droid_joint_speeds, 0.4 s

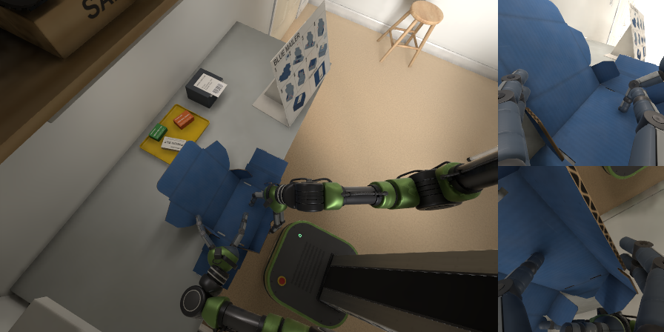R joints -30 -10 102 -20 -58 -109, 430 -2 826, 7 40 -92, -90 42 11, 96, tips 0 -57 146, 12 56 146, -12 56 146. L joints 12 13 52 79 -107 -20, 542 79 884, 52 -85 -11, -85 -53 8, 126, tips 0 75 145, 12 -74 147, -12 -74 147. Torso joints 696. Base. Camera 470 178 1617, 10 -38 -92, -89 -45 9

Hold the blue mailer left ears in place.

[0.00, 0.06, 0.00, -0.05, -0.19, 0.18, 0.16, 0.000, 0.000, 0.000, 0.000, 0.000, 0.000, 0.000, 0.000, 0.000, 0.02, -0.16, 0.22, -0.01, -0.01, -0.07, 0.00, 0.000, 0.000, 0.000, 0.000, 0.000, 0.000, 0.000, 0.000, 0.000, 0.000, 0.000, 0.000, 0.000]
